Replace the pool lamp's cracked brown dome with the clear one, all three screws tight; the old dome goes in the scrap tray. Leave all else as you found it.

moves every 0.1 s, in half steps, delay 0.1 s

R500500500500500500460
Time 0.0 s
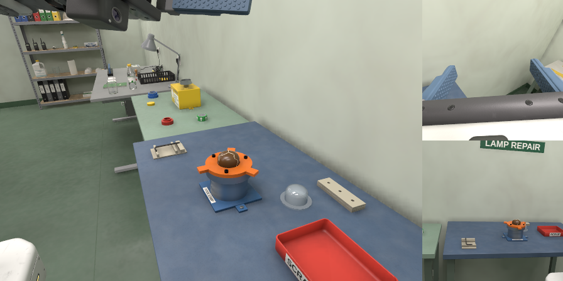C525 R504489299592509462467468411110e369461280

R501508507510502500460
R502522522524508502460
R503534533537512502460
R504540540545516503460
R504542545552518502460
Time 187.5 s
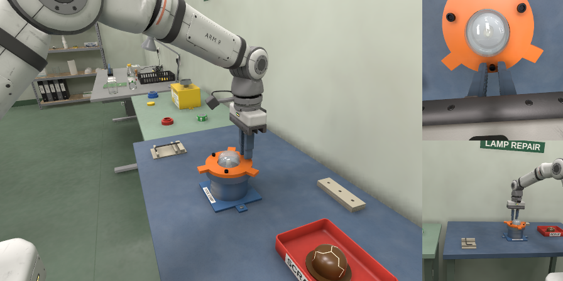C525 R520579394500600500448500586015e451488339

R500500500502370499500
R500498500502370499500
R499498498502370499500
R499500498500372500500
R500500500500372500500
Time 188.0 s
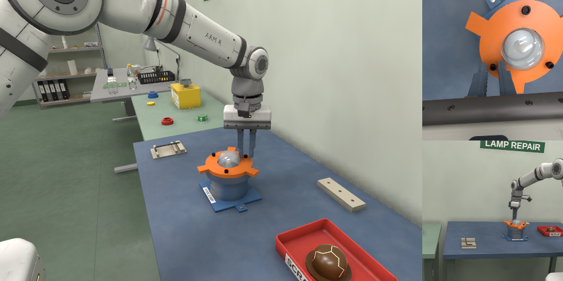C525 R520578394500600500400500490015e451488338

R500500500501372502500
R500498500503370500500
R500500500502370499500
R500500500502372499500
R498500501500372500500
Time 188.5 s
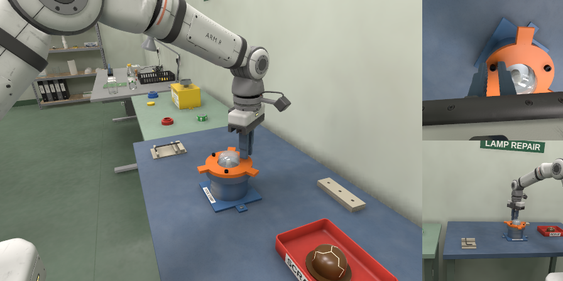C525 R520579394500600500466500406015e451488339

R500498500500372500500
R500500500502398499500
R500500500502444499500
hold
hold
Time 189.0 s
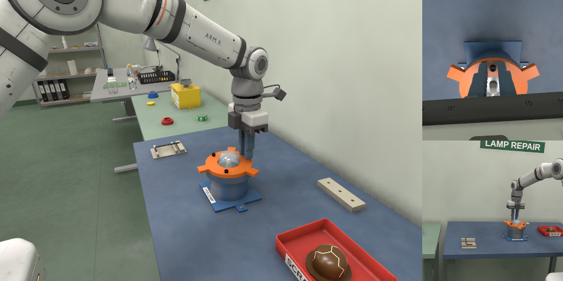C525 R520579394500600500544500410015e451488339

hold
R499500498500502500485
hold
hold
R500498500
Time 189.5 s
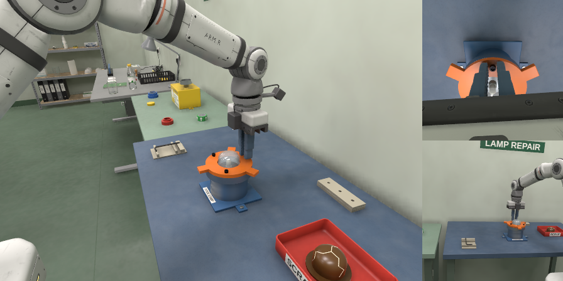C525 R520579394500600500543500410009e451488338

hold
hold
R500498500500508500500
R500498500500548500500
R500498500500594500500
R500498500498622501500
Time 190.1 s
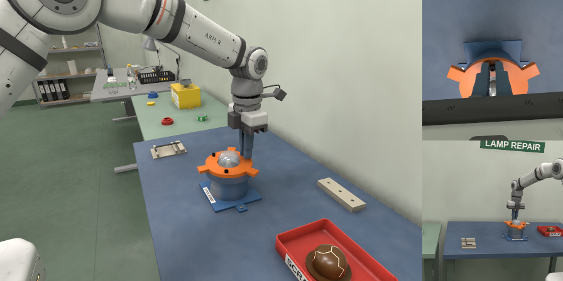C525 R520579394500600500523500403008e451488338

R500498500498628501500
R500498500500630500500
R500498500499630498500
R500498500497628500500
R498500501498628501500
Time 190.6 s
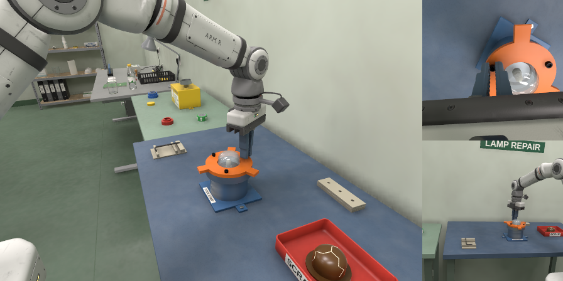C525 R520579394500600500423500436008e451488339

R500500500500630500500
R500500500500630500500
R501500502498628501500
R501500502498628501500
R501500502500630500500
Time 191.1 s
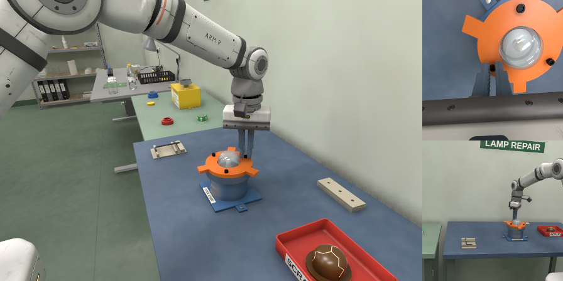C525 R520579394500600500409500542008e451488339

R501500502499630498500
R501500502499628498500
R501500502500628500500
R501500502500628500500
R500498500500630500500
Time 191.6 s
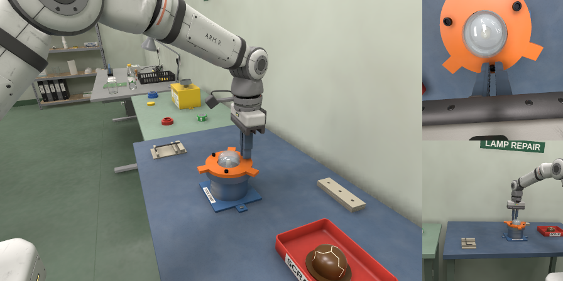C525 R520579394500600500498500600008e451488339

R500500500499630498500
R500500500499630498500
R500500500498628501500
R500500500498628501500
R500500500498628501500
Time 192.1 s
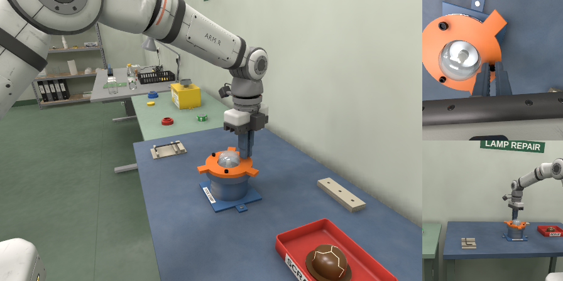C525 R520579394500600500589500545008e451488339

R500500500499630498500
R500500500499630498500
R500498500498620501500
R500498500498578501500
R500498500500534500500
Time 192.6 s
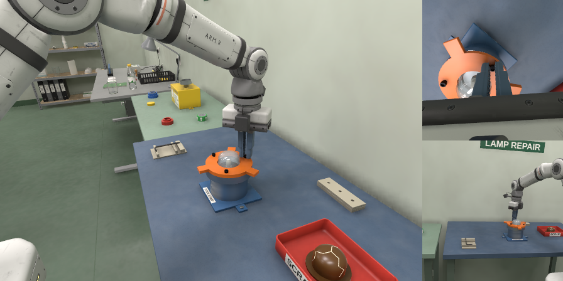C525 R520579394500600500582500443008e451488339

hold
hold
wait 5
R500498500500500500510
R500498500500500500507
hold
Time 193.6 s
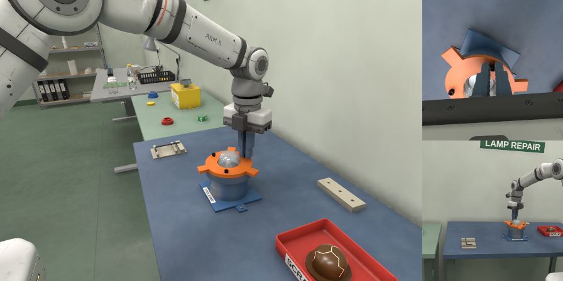C525 R520579394500600500578500438008e451488339

hold
hold
hold
R500500500500472500500
R500500500500426500500
